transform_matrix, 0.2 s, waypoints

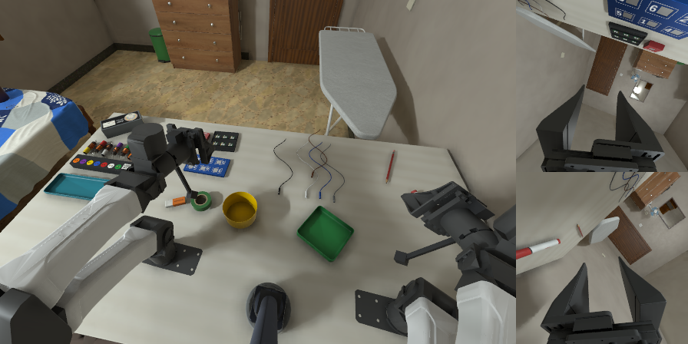R 288 -298 1006, 93 16 -32, 1 88 48, 54. L 338 270 1012, 96 -16 -24, 13 98 -13, 56. Camera -65 7 1470, 60 15 -78, 24 -97 0
right matrix: -0.362 0.013 0.932 0.288 0.448 0.880 0.161 -0.298 -0.818 0.476 -0.324 1.006; gripper: 0.054
left matrix: -0.252 0.127 0.959 0.338 -0.096 0.983 -0.155 0.270 -0.963 -0.131 -0.236 1.012; gripper: 0.056

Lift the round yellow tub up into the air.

right matrix: -0.463 0.051 0.885 0.306 0.444 0.878 0.182 -0.286 -0.767 0.477 -0.429 1.010; gripper: 0.047
left matrix: -0.334 0.216 0.918 0.333 -0.007 0.973 -0.231 0.254 -0.943 -0.083 -0.323 1.014; gripper: 0.051
